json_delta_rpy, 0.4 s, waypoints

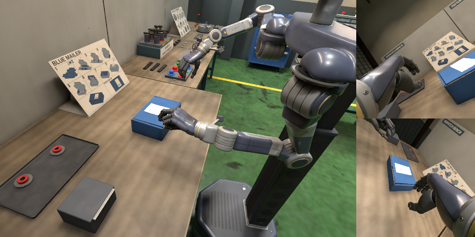R 428 -253 1037, 15 14 -98, 72 66 21, 41, tips 15 18 125, 21 75 126, 4 75 126, -12 76 121, -27 78 109. L 476 129 1011, 75 -25 -62, -59 19 -79, 24, tips 15 -27 125, 23 -66 126, 7 -66 125, -10 -41 66, -21 -39 60. Base. Camera 379 710 1481, 7 -79 -61, -99 -14 8

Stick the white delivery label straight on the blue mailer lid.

{"done": true}
